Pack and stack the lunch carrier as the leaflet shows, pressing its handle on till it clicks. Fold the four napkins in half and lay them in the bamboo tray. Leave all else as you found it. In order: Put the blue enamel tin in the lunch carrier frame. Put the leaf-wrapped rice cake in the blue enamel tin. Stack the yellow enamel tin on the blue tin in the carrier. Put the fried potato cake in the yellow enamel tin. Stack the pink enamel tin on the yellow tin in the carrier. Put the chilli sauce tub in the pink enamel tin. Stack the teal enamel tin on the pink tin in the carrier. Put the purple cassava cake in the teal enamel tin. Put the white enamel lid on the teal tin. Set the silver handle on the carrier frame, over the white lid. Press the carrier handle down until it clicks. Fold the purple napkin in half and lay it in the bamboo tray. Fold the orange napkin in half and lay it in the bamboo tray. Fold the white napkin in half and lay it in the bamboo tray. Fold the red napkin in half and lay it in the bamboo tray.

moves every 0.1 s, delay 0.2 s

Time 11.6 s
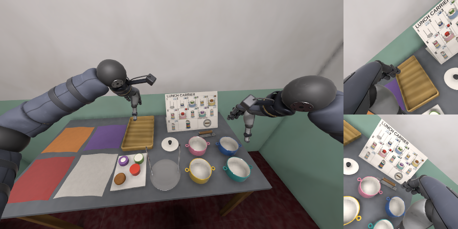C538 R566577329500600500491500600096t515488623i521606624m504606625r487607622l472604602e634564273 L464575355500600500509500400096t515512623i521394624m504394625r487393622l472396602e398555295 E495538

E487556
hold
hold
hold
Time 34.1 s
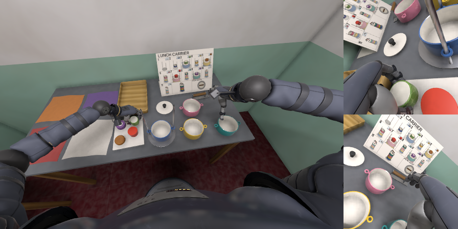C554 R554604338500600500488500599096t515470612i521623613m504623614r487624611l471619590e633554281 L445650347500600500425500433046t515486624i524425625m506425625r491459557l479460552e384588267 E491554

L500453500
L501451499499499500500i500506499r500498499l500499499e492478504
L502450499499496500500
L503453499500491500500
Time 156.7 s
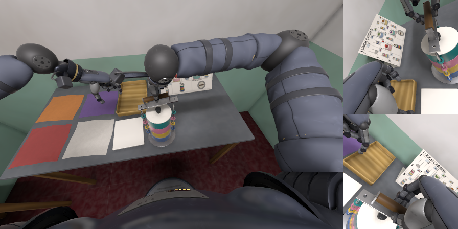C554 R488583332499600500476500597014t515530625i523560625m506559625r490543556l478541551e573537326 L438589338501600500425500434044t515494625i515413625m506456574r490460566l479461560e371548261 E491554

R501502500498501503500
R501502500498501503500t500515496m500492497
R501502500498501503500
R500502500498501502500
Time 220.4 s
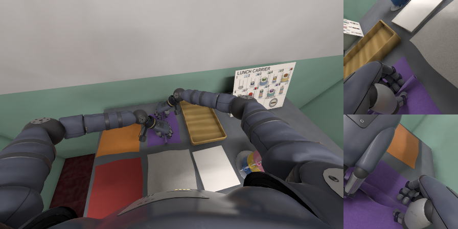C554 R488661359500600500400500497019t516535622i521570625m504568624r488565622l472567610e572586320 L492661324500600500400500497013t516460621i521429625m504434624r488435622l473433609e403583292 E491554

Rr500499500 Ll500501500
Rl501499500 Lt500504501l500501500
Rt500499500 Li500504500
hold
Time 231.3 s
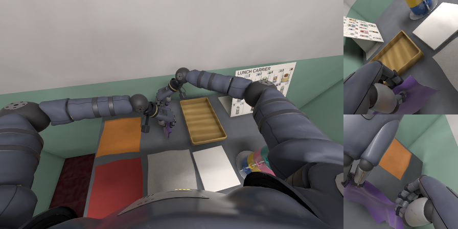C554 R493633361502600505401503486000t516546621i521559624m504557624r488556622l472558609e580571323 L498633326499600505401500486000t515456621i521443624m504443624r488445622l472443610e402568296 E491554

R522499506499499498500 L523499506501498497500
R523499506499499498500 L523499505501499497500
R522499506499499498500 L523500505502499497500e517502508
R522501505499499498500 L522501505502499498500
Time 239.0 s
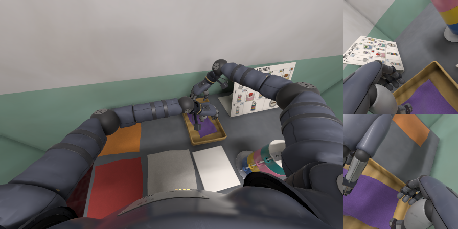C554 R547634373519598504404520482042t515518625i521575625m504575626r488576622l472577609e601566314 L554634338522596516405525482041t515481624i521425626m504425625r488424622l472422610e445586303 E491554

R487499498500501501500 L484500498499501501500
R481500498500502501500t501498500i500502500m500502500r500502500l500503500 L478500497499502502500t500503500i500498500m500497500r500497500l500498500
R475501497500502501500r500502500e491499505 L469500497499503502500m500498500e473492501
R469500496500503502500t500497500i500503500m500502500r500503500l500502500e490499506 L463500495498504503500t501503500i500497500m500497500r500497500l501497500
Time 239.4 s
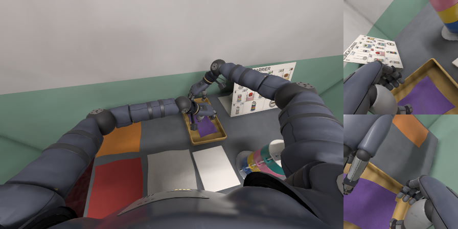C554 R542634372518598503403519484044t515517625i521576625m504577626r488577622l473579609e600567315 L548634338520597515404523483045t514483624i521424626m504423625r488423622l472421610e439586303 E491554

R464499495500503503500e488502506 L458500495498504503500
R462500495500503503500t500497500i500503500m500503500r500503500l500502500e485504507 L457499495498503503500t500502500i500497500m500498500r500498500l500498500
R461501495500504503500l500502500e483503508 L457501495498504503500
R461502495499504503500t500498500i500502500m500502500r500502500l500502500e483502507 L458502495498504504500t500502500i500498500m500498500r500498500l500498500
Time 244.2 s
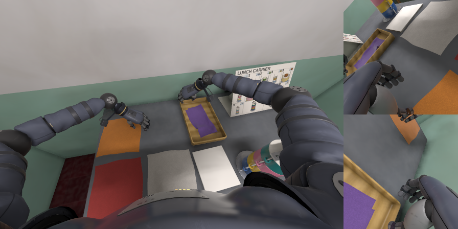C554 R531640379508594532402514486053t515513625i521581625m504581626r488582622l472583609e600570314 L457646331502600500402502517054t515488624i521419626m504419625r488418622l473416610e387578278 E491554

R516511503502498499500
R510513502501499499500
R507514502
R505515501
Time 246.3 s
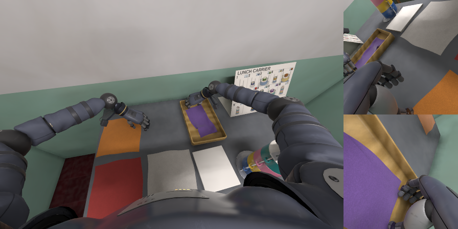C554 R542657382508593536403516482053t515513625i521581625m504581626r488582622l472583609e601579311 L457646331502600500402502517054t515488624i521419626m504419625r488418622l473416610e387578278 E491554

hold
R500502500
R499501500
R498501499i501501501
R496501499i501502501
R495501499
R494501498
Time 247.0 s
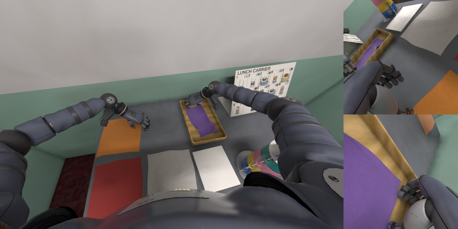C554 R542657382508593536403516482052t515513625i521579625m504581626r488582622l472583609e600579311 L457646331502600499402502517054t515488624i521419626m504419625r488418622l473416610e387578278 E491554

R494501498i500504500
R494502498i500505500
R494502498
R495501498
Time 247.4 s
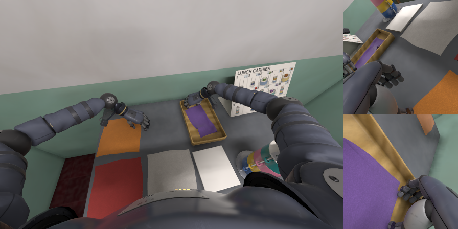C554 R540657381508593536403516482052t515513625i521579626m504581626r488582622l472583609e600579311 L457646331502600500402502517054t515488624i521419626m504419625r488418622l473416610e387578278 E491554

R496501498i501505500
R497501499
R498498499i501504500
R499494499e501493502
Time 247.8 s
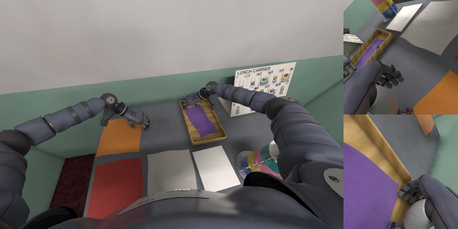C554 R538657381508593536403516482053t515513625i521581626m504581626r488582622l472583609e599579311 L457646331502600500402502517054t515488624i521419626m504419625r488418622l473416610e387578278 E491554

R500489500i500501500
R501487500i499498500
R501492500i499497500
hold
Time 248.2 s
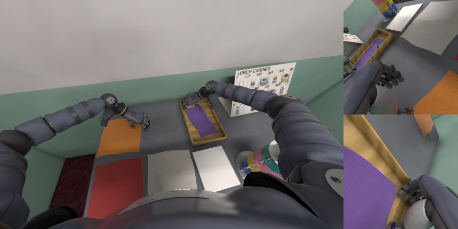C554 R538655380509593536403516482055t515513625i522584626m504581626r488582622l472583609e600577312 L457647331502600499402502517054t515488624i521419626m504419625r488418622l473416610e387578278 E491554

R501500500
hold
R500499500
R499497499
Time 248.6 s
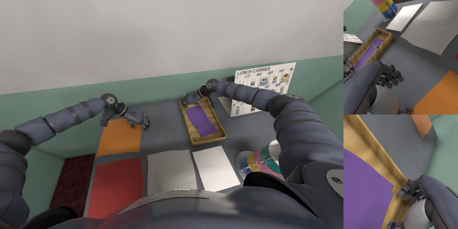C554 R538653380509593536403516482054t515513625i521582626m504581626r488582622l472583609e601576311 L457647331502600499402502517054t515488624i521419626m504419625r488418622l473416610e387578278 E491554

R498493499
R498486498
R495479497
R488476497499501501500
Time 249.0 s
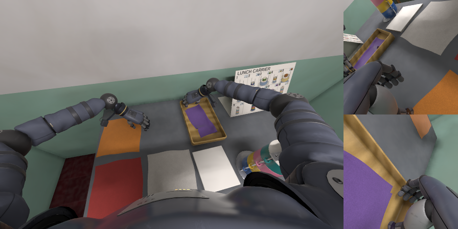C554 R538651380509593536403516482054t515513625i521582626m504581626r488582622l472583609e601575312 L457647331502600499402502517054t515488624i521419626m504419625r488418622l473416610e387578278 E491554

R480478495498502501500
R470486494496504502500
R462495493494506502500e481496513
R458498493493507503500e477498514
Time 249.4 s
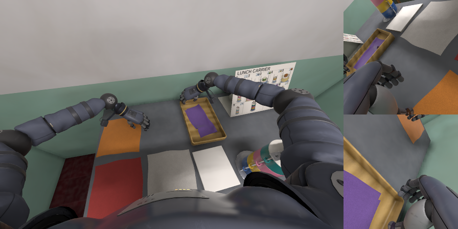C554 R531641378508594534402514484054t515513625i521582626m504581626r488582622l472583609e602571313 L457647331502600500402502517054t515488624i521419626m504419625r488418622l473416610e387578278 E491554

R458498493494507503500e476501512
R459498493494507503500e475502511 L500499500
R459499492494507503500e474501511
R459500493494506503500
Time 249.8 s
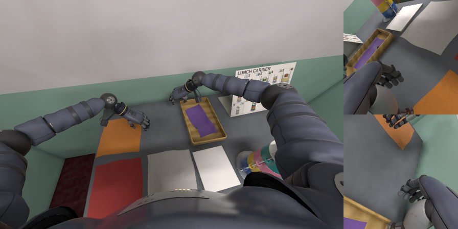C554 R513641375508597524401509493054t515513625i521581626m504581626r488582622l472583609e593571318 L457646331502600499402502517054t515488624i521419626m504419625r488418622l473416610e387578278 E491554

R458501493494506503500
R459503492494506503500
R459505492495506503500
R460507493496506503500e470505504
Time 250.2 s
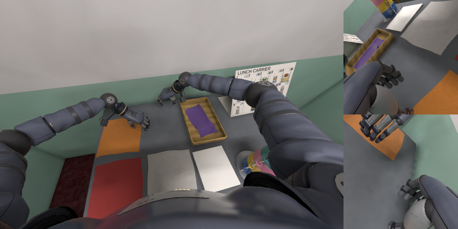C554 R495641371505599514400505502054t515513625i521582626m504581626r488582622l472583609e580572322 L457646331502600499402502517054t515488624i521419626m504419625r488418622l473416610e387578278 E491554

R460507493496505503500e468505503
R461507494496505503500e469506501
R463506494496505503500e469507500
R469505494496504503500e474506499
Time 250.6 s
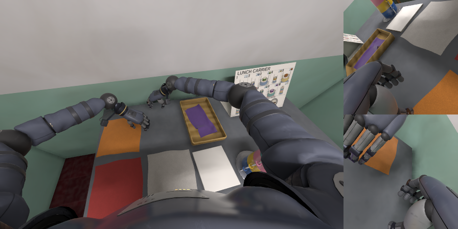C554 R477644368502600506401501510054t515513625i521581626m504581626r488582622l472583609e567575324 L457646331502600500402502517054t515488624i521419626m504419625r488418622l473416610e387578278 E491554

R476504496497503502500
R484503497499502501500
R490501498499502501500
hold
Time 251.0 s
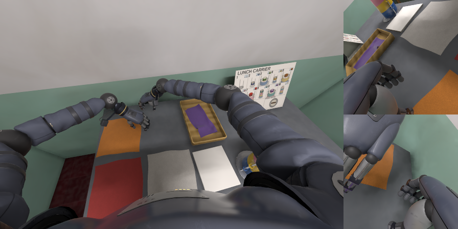C554 R465646366499600501401499516054t515513625i521581626m504581626r488582622l472583609e555577324 L457646331502600499402502517054t515488624i521419626m504419625r488418622l473416610e387578278 E491554

hold
hold
hold
R500500500 B500500501
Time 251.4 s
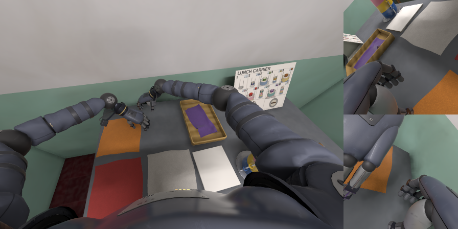C554 R463646365498600500402498517054t515513625i521581626m504581626r488582622l472583609e553578323 L457646331502600500402502517054t515488624i521419626m504419625r488418622l473416610e387578278 E491554

B500500510
B500500526
R498500499 L499500499 B500500544
B500500557
L497500499500499500500 B500500563
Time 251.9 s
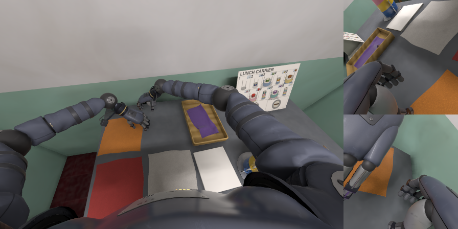C555 R463646365498600500402498517054t515513625i521581626m504581626r488582622l472583609e550578324 L457646331502600499402502517054t515488624i521419626m504419625r488418622l473416610e385578276 E491554

R499500499500499500500 B500500562
B500500554
B500500541
R502500501 L502500500 B500500524
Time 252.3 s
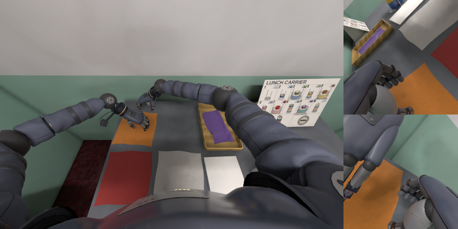C554 R463646365498600500401498517054t515513625i521581626m504581626r488582622l472583609e553578323 L457646331502600499401502516054t515488624i521419626m504419625r488418622l473416610e387578278 E491554

hold
R503500501 L503500501
hold
hold
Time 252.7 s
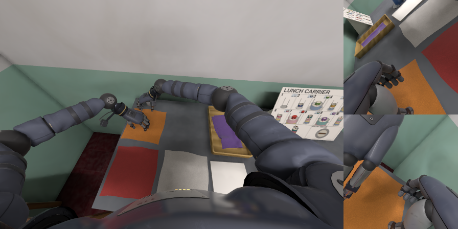C554 R463646365498600500401498516054t515513625i521581626m504581626r488582622l472583609e553578323 L457646331502600499401502516054t515488624i521419626m504419625r488418622l473416610e387578278 E491554

hold
hold
R500503499500501500500 L499504499500501500500
R500507498500502500500 L498508498500502500500
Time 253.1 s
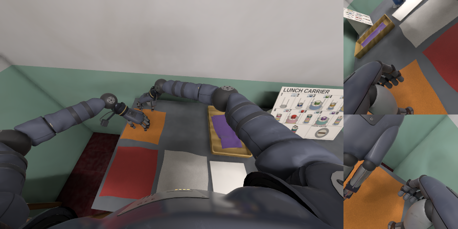C554 R463646365498600500401498516054t515513625i521581626m504581626r488582622l472583609e553578323 L457646331502600499401502516054t515488624i521419626m504419625r488418622l473416610e387578278 E491554

R500513498 L499513498
R500516499 L499516500
R500517500 L500517500
R500516500 L500516500
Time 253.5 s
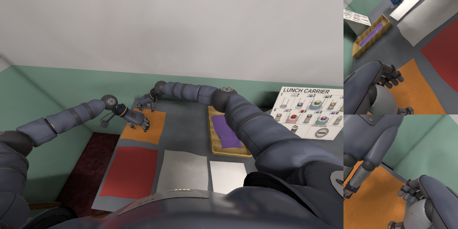C554 R463650365498600500402498518054t515513625i521581626m504581626r488582622l472583609e552580323 L456650330502600499402502518054t515488624i521419626m504419625r488418622l473416610e388580278 E491554

R500514500 L500514499
R500511500 L500511500
R500509499 L500509500
R500507500 L500508500
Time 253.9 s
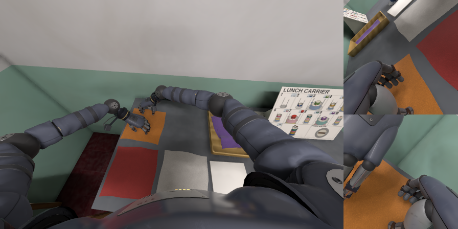C554 R463657365498600500402498518054t515513625i521581626m504581626r488582622l472583609e550584321 L456657330502600499402502518054t515488624i521419626m504419625r488418622l473416610e390583278 E491554

R500506500 L500506500
R500504500 L500504500
R500503500 L500503500
R500502500
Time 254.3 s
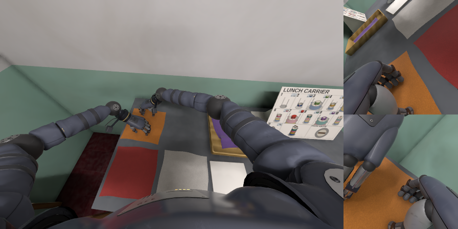C554 R463660365498600500402498518054t515513625i521581626m504581626r488582622l472583609e548586319 L456660330502600499402502518054t515488624i521419626m504419625r488418622l473416610e391585278 E491554

L500502500
L500502500
hold
L500502500500500499500
hold
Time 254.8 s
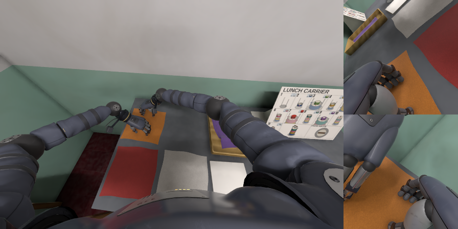C554 R463661365498600500402498518054t515512625i521581626m504581626r488582622l472583609e548586320 L456661331501600500402501518054t515488624i521419626m504419625r488418622l473416610e391586278 E491554

hold
Rm500499500r500498500l500498500 Lt500498500r500503500l500503500
Rt501505500i500498500m500498500r500494500l500494500 Lt500494500i500503500m500501500r500506500l500506500
R500502500500500501500t500503500i500497500m500497500r500497500l500497500 Lt500488499i500506499m500503499
Rt500504500i500498500m500499500r500496500l500496500 Lt500488499l500503500
Rt501511499i500496499m500497499r500497500l500497500 Lt501482498i500507499m500505500r500502500l500502500
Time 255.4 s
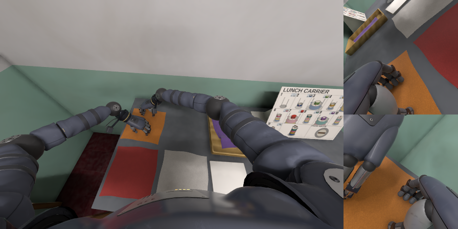C554 R463661365498600500402498518053t515513625i521580626m504580626r488578622l472579609e548586320 L456661331502600500402502518053t515488624i521420626m504419625r488422622l473420610e391586278 E491554

Rt500505500i500495500m500496500l500498500 Lt501488498m500504500r500503500l500503500
R500502500t500502500i500499500m500499500r500497500l500497500 Lt501487498i500506500m500505500r500504500l500504500
Rt500507499i500497500m500498500r500496500l500497500 Lt500493499i500505500m500505500r500505500l500506500
Rt500504500i500497500m500497500r500499500l500499500 Lt500491498i500507499m500506499r500505500l500505500
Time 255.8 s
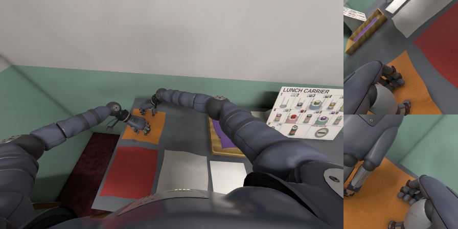C554 R463661365498600500402498518047t515514625i521576625m504576625r488574622l472576609e548586319 L456661331502600500402502518030t516472622i521429625m504425625r488427622l472424610e391586278 E491554

Rt500506500i500495500m500495500r500498500l500499500 Lt500492499i500507499m500505500r500505500l500505500
R500502500501500501500i500499500m500499500r500497500l500497500 L499501500500500499500i500506499m500504500r500504500l500504500
Rt501513498i500496499m500498499r500496500l500496500 L499500500i500504500m500504500r500504500l500504500
R500502500500500501500t501520497i500493499m500496499r500497500l500496500 Lt500500501r500504500l500504500
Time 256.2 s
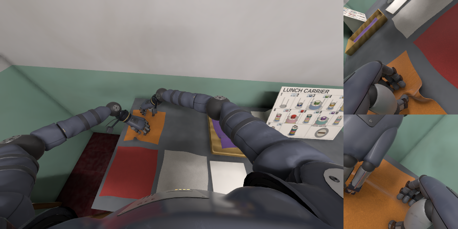C554 R463661365498600500402498518043t515514625i521572625m504572625r488572622l472574609e548586320 L456661331502600500402502518015t516463621i521435624m504431624r488432622l472430610e391586278 E491554

Rt501521496i500492499r500498500 Lt500503501i500500501m500502500r500504500l500504500
Rt501515497i500493499m500495499r500497500l500497500 Lt499516503i500493501m500497501r500495500l500495500
Rt501510498i500494499m500495499r500495500l500495500 Lt499518503
Rt500503500r500495500l500495500 Lt499513502i500492501
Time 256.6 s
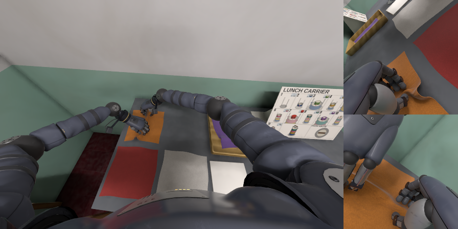C554 R463661365497600500402497518019t516533622i521565624m504569624r488568622l472570609e549587319 L456661330503600500402503518013t516464622i521438624m504434624r488437622l472435610e391586278 E491554

Rt500498501i500499500m500497500r500495500l501496500 Lt499510502i500498501
Rt499495502m500498501r500496500l501496500
Rt499494502i500501501m500499501 Lt499507501i500501500
Rr500498500
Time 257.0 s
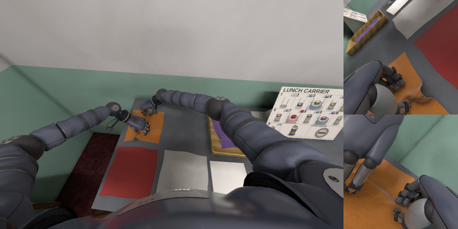C554 R463661365497600500402497518011t516537621i521561624m504564624r488562622l472564609e549587319 L457661330503600500402503518029t515475624i521430626m504431625r488430622l472428610e390586278 E491554

Rm500499500r500498500l500498500 Lt499507501
Rt500497501r500498500 L499500500
Rl500498500 L498497500
Rt500497501i500501501m500500501 L499493500t500507500i500498500m500498500r500498500l500498500
L502490500t500501500
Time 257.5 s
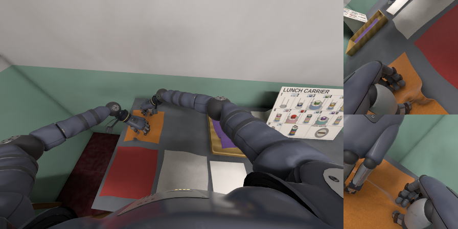C554 R463661365497600500402497518014t516533623i521561624m504562624r488558622l473560609e549587319 L456660330503600500402503518034t514480625i521431625m504431625r488430622l472428610e390586278 E491554

Rr500499500 L504490500t501499499i500496500m500496500r500496500l500496500e499493504
Ri500499500m500499500l500499500 L507492500t501497499
Rr500499500 L509495500
Rr500499500 L509499499t500499500
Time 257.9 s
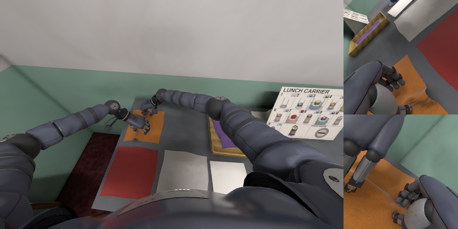C554 R463661365497600500402497518015t516532623i521563625m504563625r488558622l473560609e549587319 L457656330503600500402503518038t515481625i521428625m504428625r488427622l472425610e390584278 E491554

L507503499
L503507499
L501509500
L500509500
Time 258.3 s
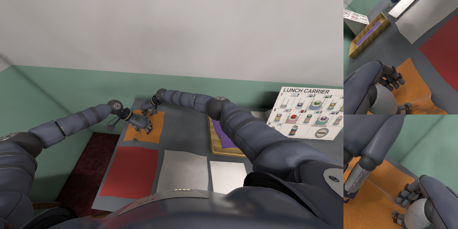C554 R463661365497600500402497518014t516532623i521562625m504562625r488557622l473559609e549587319 L461657330503600500402503518038t515480624i521427625m504427625r488426622l472424610e391584279 E491554

L500507500
L500505500
L500504500
hold
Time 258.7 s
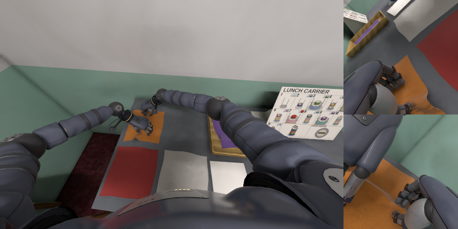C554 R463661365497600500402497518014t516532623i521562625m504562625r488556622l473559609e549587319 L461660330503600500402503518038t515480624i521427625m504427625r488426622l472424610e392586279 E491554

L500502500
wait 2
L501502500500500502500
L501502500500500503500r500503500l500502500
L500502500t500495500i500503500m500501500r500506500l500506500
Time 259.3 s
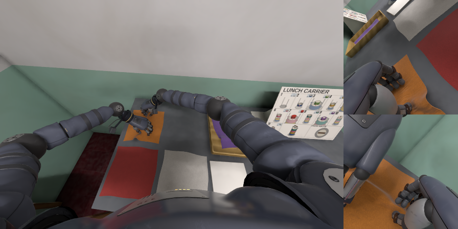C554 R463661365497600501402497518014t516532623i521562625m504562625r488556622l473559609e549587319 L461661330503600500402503518038t515480624i521427625m504427625r488426622l472424610e392586279 E491554

L498502500t500489498i500506499m500503499
Lt501482496i500509498m500505499
L497502500t501484496i500511498m500505499r500503500l501503500
L496501501m500504500
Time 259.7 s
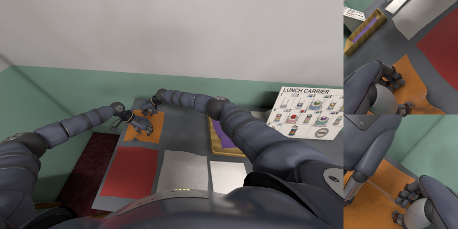C554 R463661365497600500402497518014t516532623i521562625m504562625r488556622l473559609e549587319 L461661330501600500402501518033t515476624i521427626m504428625r488431622l472429610e392585280 E491554

Lt500495499i499507499m500504500r500504500l500504500
L498500501t500497500i499505500m500504500r500504500
L497500501t500497500i500504500r500504500l500504500
Lt500497499i500504499m500504499r500503500l500503500
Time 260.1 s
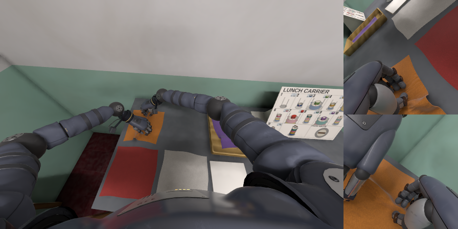C554 R463661365497600500402497518014t516532623i521562625m504562625r488556622l473559609e549587319 L460661330501600500402501518009t516460620i521439623m504433624r488435622l472433610e392586279 E491554

L498500500m500504499r500504500l500504500
Lt500501501i500501500m500502500
Lt499514505i501493503m500498502r500496500l500496500
hold
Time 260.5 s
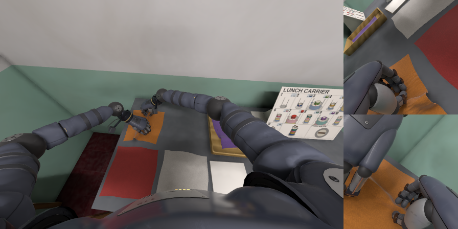C554 R463661365497600500402497518014t516532623i521562625m504562625r488556622l473559609e549587319 L459661330500600500402500518001t516457620i520443623m504438624r488439622l472437610e392585279 E491554

hold
Lt499505501i500495501m500498501
Lt500504500i500495500m500498500
L500498500t500506500i500494500m500496500r500498500l500498499
